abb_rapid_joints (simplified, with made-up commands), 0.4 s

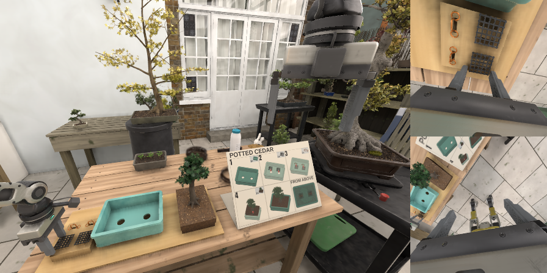R joints 141 5 -122 61 -35 98 -135, 454 -38 485, 0 0 -100, 0 -100 0, 110. L joints 21 98 -62 82 106 -51 107, 258 614 52, 0 0 -100, -81 -59 0, 50. Torso joints 421. Base. Camera 126 34 569, 86 34 -39, 37 -93 0
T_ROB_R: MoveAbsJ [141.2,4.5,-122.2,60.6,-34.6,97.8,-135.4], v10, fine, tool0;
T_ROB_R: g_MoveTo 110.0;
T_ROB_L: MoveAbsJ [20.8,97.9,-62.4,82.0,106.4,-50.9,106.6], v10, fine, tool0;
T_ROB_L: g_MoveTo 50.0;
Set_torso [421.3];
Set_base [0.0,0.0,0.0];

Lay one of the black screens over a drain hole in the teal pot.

T_ROB_R: MoveAbsJ [141.3,4.6,-122.2,60.7,-34.6,97.7,-135.4], v10, fine, tool0;
T_ROB_L: MoveAbsJ [21.1,98.7,-61.9,82.7,106.4,-51.6,106.9], v20, fine, tool0;
T_ROB_L: g_MoveTo 40.1;
Set_base [-0.2,-0.2,0.0];
